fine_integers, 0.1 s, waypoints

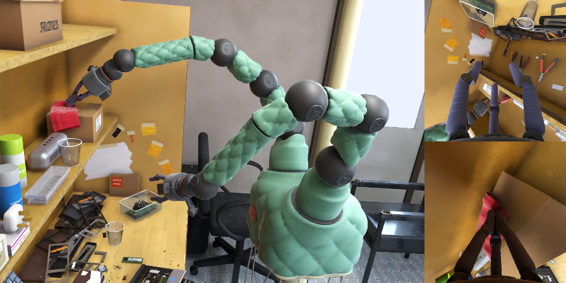R 826 -235 477, 75 -12 -65, -45 -81 -38, 4. L 530 3 265, 47 -76 -44, 37 62 -69, 57. Camera 593 1061 829, -20 -92 -35, -98 18 8
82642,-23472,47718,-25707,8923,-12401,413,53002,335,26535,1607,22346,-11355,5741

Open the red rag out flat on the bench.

82340,-23411,48269,-25606,8965,-12488,593,53021,285,26514,1609,22360,-11351,5738
